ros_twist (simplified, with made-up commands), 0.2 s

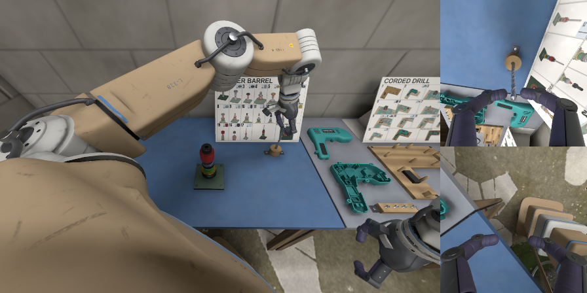R 342 -159 100, 0 0 -100, -99 -12 0, 46, tips 0 -32 130, 0 31 131. L 582 168 146, 20 -13 -97, 54 84 0, 19, tips 0 18 130, 0 -18 131. Base. Head 43 48. Camera 79 53 541, 49 46 -74, 68 -74 0

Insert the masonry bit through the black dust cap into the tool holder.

right_twist: {linear: {x: 0.000, y: 0.000, z: 0.000}, angular: {x: 0.00, y: 0.00, z: 0.00}}
right_gripper: {position: 0.046}
right_thumb: {thumb_x: 0.000, thumb_y: 0.000, thumb_z: 0.000}
right_index: {index_x: 0.000, index_y: 0.000, index_z: 0.000}
left_twist: {linear: {x: 0.001, y: -0.002, z: -0.146}, angular: {x: 0.00, y: 0.00, z: 0.00}}
left_gripper: {position: 0.009}
left_thumb: {thumb_x: 0.000, thumb_y: -0.035, thumb_z: 0.000}
left_index: {index_x: 0.000, index_y: 0.026, index_z: -0.001}
cmd_vel: {linear: {x: 0.000, y: 0.000}, angular: {z: 0.00}}
head: {pan: 0.00, tilt: 0.00}
